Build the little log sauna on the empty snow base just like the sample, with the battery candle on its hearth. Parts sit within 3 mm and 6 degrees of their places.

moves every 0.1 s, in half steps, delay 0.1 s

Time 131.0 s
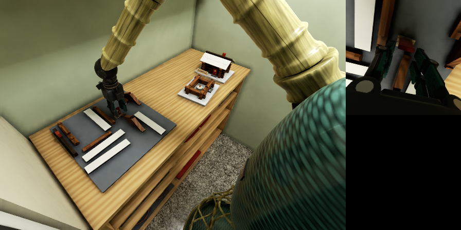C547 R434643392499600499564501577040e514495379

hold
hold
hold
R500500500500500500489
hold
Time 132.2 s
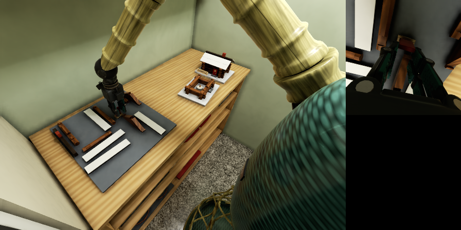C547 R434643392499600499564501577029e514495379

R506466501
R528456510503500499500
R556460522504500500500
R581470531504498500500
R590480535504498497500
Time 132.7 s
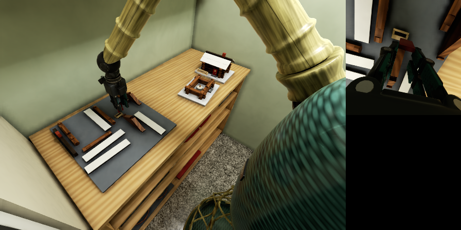C547 R440635394499600501564500577029e520488378

R558490523
R520496508501500498500
hold
hold
hold
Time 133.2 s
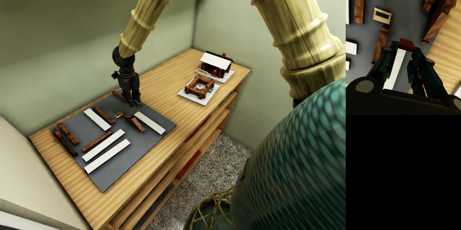C547 R452633399500600503563498578029e528481379

hold
Re507504517
Re517508541
Re525514556
Re529518562
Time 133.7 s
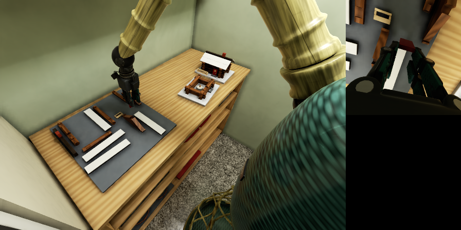C547 R452632399500600503563498578029e529482383

R500502500e529522565
Re529526565
Re529530565
R501500498e531534566
Re530538568
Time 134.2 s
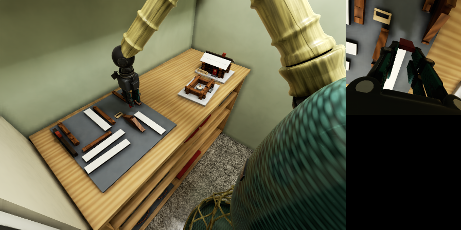C547 R452632399500600503563498578029e537488400

Re530542568
Re529546565
Re529552565
Re529558565
Re529562562
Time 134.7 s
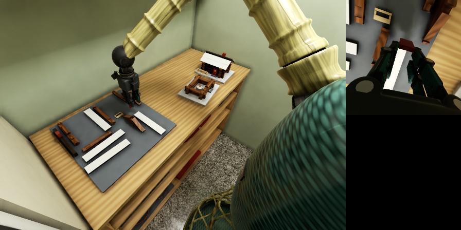C547 R453632399500600503563498578029e547503421

Re526566559
Re525568556
R499502497e523570550
R499502497500498500500e523574548
Re516554533
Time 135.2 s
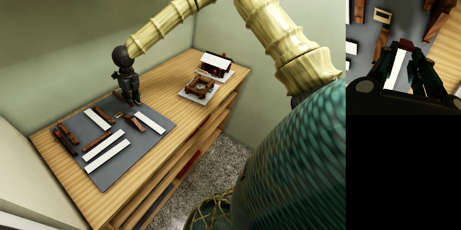C547 R452632399500600503563498578029e553518433

R500500500
hold
hold
R515498506
R536496514502500501500e534496513
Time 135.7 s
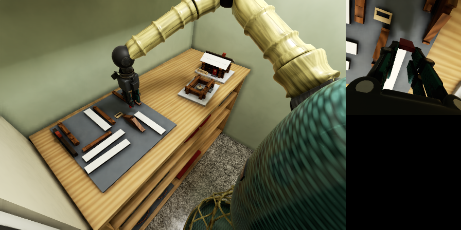C547 R453632399500600503562498578029e556524437

R562492523503498499500e560496524
R583490532504498500500e578494527
R592490536504498500500e594494528
R598492537505498498500e599498527
R600490538505498498500e603500524
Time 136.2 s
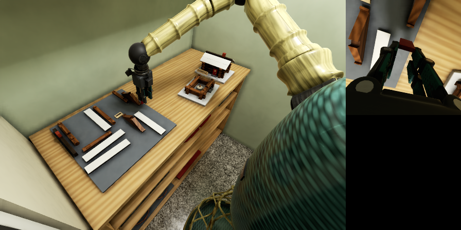C547 R470631406499600506561496579029e573523443

R600488538505498498500e606506521
R600488538505496498500e610512519
R600490538506496497500e611520517
R601490539506498497500
R601490539505498498500
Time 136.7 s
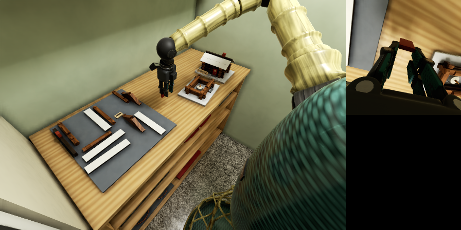C547 R497628416498599511559492580029e603526449

R600490538505498498500
R597490539505498498500e628562501
R595490538506498497500e625582497
R593490537506498497500
R584492533505498498500
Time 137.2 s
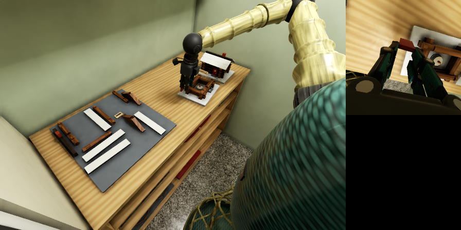C547 R526625428498599516557488581029e645548449

R577492529505498498500
R573492529505498498500
R571494528505498498500
R573494529505498496500e569612463
R576496531505498496500e566594455
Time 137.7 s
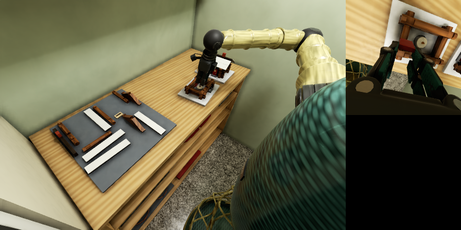C547 R545623435497598519555486582029e665576443

R583500532505498498500e571598442
R579508530505498498500e565600439
R568522526505498498500e552576444
R547538522e544538455
R529556513e535512467
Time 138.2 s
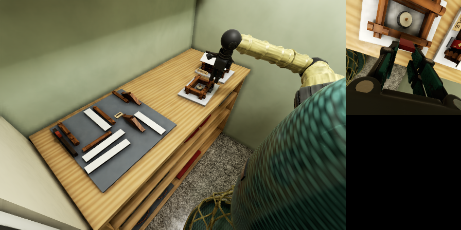C547 R565625443496597523553483583029e683602427

R515558506
R506544501503500499500
R500526500
R498510499
hold
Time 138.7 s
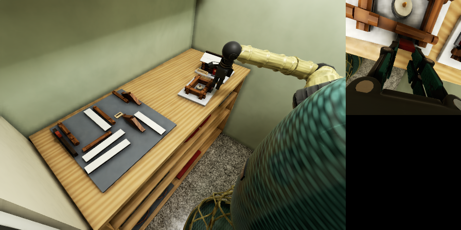C547 R570637445497597524553481582029e688605422

hold
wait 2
R499500497
hold
hold
R494500503499498502500
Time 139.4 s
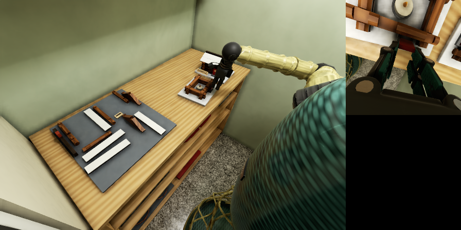C547 R569637445497597524553481582029e689605422

R489502508
R493504505
R497506501
R498508499
R498508499
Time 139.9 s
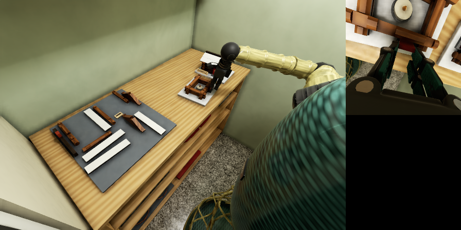C547 R568639446497597524553482583029e688604423

R499506497498500499500
R497502496495500497500
R496500498490500497500
R496498500488500498500
R495500502485500499500
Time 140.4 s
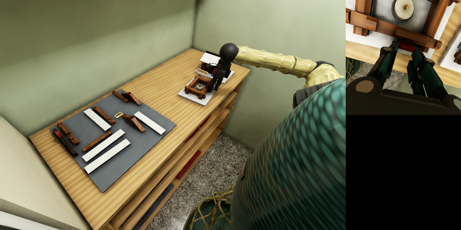C547 R568640446499598520553484583029e687602424

R496500503483500498500
R495502504480500499500
R497502505480500499500
R498502504482500500500
R498502504486500502500
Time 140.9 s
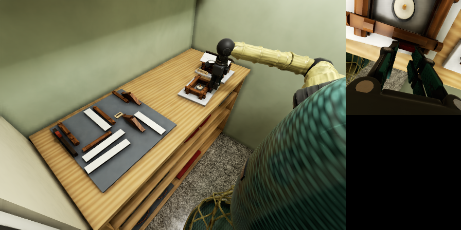C547 R568640448501600504554496584029e684600427

R497502501
R498504499
hold
hold
R498498499
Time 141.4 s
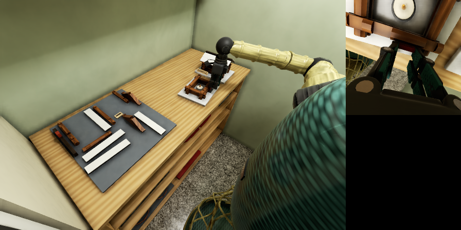C547 R568640449500600500554500584029e684600427

hold
hold
hold
R499500497500500500514
R499500497500500500506
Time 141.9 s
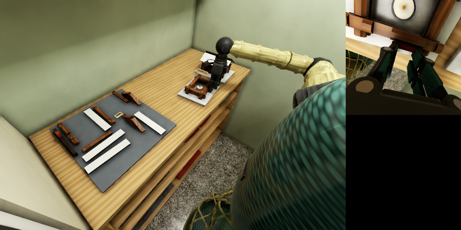C547 R568640449500600499554500584030e684599427

hold
hold
R500492500
R498478499
R486468497
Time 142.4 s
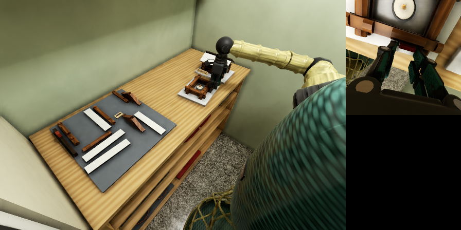C547 R568639449500600499554500584035e684600427

R456464493
R426470491500502500500
R406482490
R398492488500502500495
R396498487499504502500
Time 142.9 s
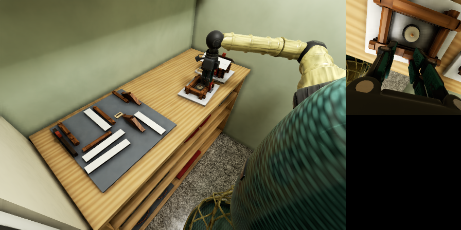C547 R551633447501600499554500584035e673584438

R395502486499504502493
R395502486
R392500487501502503500
R390502486501504503500
R390502486501504503496
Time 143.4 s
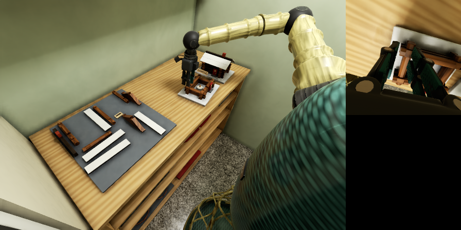C547 R522633444501600499557500582028e643553450

R389502488e374446509
R389502488499502502500e378458504
R392502487500504500500e379464498
R390502486501504503496e382470493
R390502486e387480488
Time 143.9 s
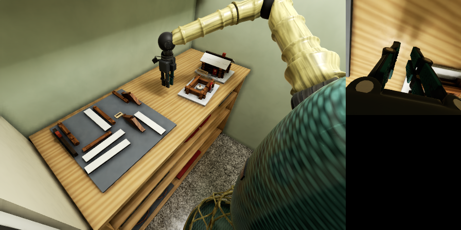C547 R492634441501600499560500580022e608537452

R389502488501502503500e388486485
R391504489e390492481
R390502486502504501496e392496478
R390502486e394502474
R389502488501502503500e398508472
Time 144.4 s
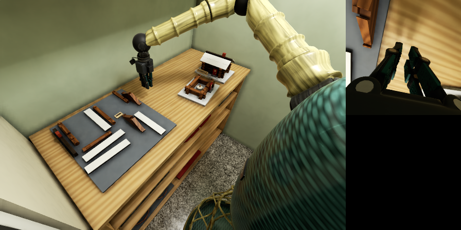C547 R463635437501600500562499579016e577534448

R391504489501502503500e399512468
R392504487501504503496e401514465
R394506488e405518462
R401512487502502501500e409528462
R420522490502502501500e425528466
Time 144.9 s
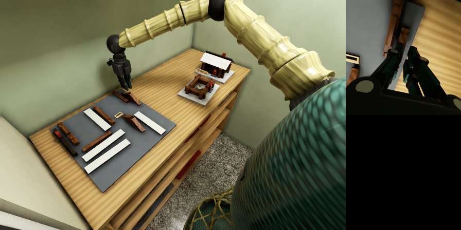C547 R434637434501600499564500577012e549537439

R440530494e444528473
R467530499
R488528501
R499514502
hold
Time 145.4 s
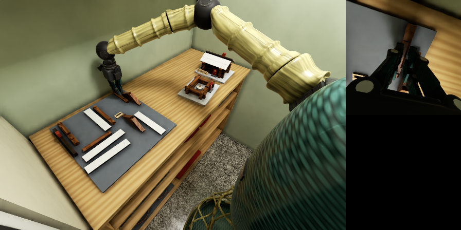C547 R423644433501600500564500577012e535544433

hold
R500502500
R500512500
R500522500
R498524499
